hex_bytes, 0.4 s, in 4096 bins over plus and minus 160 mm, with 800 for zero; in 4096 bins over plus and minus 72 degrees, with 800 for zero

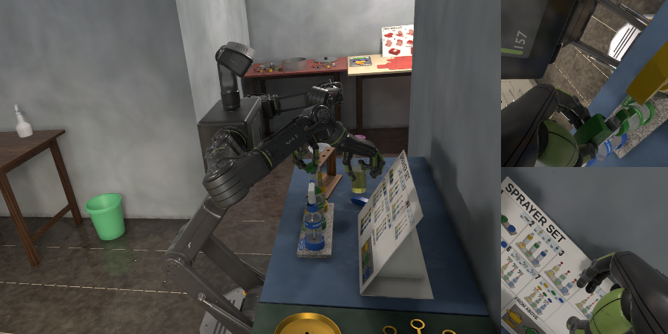R 254 526 1038, 10 99 1, 99 -10 2, 40, tips 15 19 124, 24 73 125, 6 74 125, -10 40 66, -21 39 60. L 136 587 1270, 23 87 -44, 90 -37 -25, 19, tips 14 -30 124, 23 -64 125, 5 -64 125, -10 -43 56, -22 -41 51. Base. Camera 1642, -5 41 91, 99 11 0

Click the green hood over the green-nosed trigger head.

80080080080080080096080080080080080080080080080080080080080080080081E86282E8F97F879AF4E800800800800800800800800800800800800800800800800800800
